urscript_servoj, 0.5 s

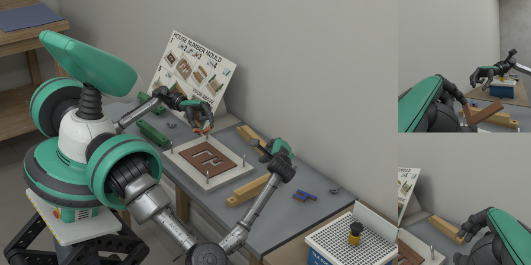R joints 28 53 -1 107 96 -56 4, 550 -221 141, 9 70 -71, 90 24 35, 26, tips 15 27 125, 24 67 126, 6 67 126, -10 40 66, -21 39 59. L joints 32 23 -13 108 97 -63 -16, 488 15 144, -17 -83 -54, -60 52 -61, 22, tips 15 -21 124, 15 -71 125, 6 -45 63, -10 -42 56, -22 -41 51. Torso joints 182. Base. Camera -400 -1174 1089, 49 68 -55, 81 -59 0
servoj([0.4819, 0.9185, -0.0242, 1.8717, 1.6796, -0.9726, 0.0683]) # right
rq_move(187) # right
set_thumb([0.015, 0.027, 0.125]) # right
set_index([0.024, 0.067, 0.126]) # right
set_middle([0.006, 0.067, 0.126]) # right
set_ring([-0.010, 0.040, 0.066]) # right
set_little([-0.021, 0.039, 0.059]) # right
servoj([0.5629, 0.4033, -0.2287, 1.8887, 1.6964, -1.0920, -0.2810]) # left
rq_move(197) # left
set_thumb([0.015, -0.021, 0.124]) # left
set_index([0.015, -0.071, 0.125]) # left
set_middle([0.006, -0.045, 0.063]) # left
set_ring([-0.010, -0.042, 0.056]) # left
set_little([-0.022, -0.041, 0.051]) # left
set_torso([0.182])
set_base([0.000, 0.000, 0.0000])

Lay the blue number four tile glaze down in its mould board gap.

servoj([0.7994, 0.9260, -0.2616, 1.5397, 1.4861, -1.1226, -0.1151]) # right
set_index([0.024, 0.068, 0.126]) # right
servoj([0.7545, 0.4521, -0.3477, 1.7793, 1.6284, -1.2644, -0.4260]) # left
rq_move(237) # left
set_thumb([0.015, -0.033, 0.122]) # left
set_index([0.016, -0.060, 0.123]) # left
set_middle([0.006, -0.044, 0.063]) # left
set_ring([-0.011, -0.042, 0.057]) # left
set_little([-0.021, -0.041, 0.051]) # left
set_base([0.000, 0.000, 0.0003])
